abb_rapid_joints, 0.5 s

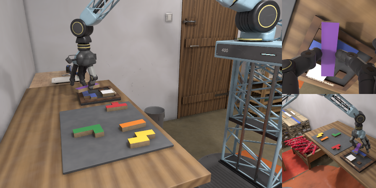R joints 18 57 -19 78 20 48 28, 759 -404 88, 0 -4 -100, 35 -94 3, 26, tips 0 -26 175, 30 95 176, 0 23 177, -30 95 176. Torso joints 579. Camera 989 606 357, -45 -84 -31, -88 48 -2
MoveAbsJ [17.8,56.9,-19.5,77.7,19.7,47.5,27.6], vmax, fine, tool0;
g_MoveTo 25.6;
Set_thumb [0.0,-26.3,175.3];
Set_index [30.3,95.1,176.1];
Set_middle [0.0,22.6,177.3];
Set_ring [-30.3,95.3,176.4];
Set_torso [578.7];

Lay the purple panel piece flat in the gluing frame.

MoveAbsJ [24.4,61.9,-24.4,71.8,25.0,50.5,40.9], vmax, fine, tool0;
g_MoveTo 10.8;
Set_thumb [0.0,-16.1,172.3];
Set_index [30.3,95.2,176.0];
Set_middle [0.0,9.4,173.2];
Set_ring [-30.3,95.0,176.5];
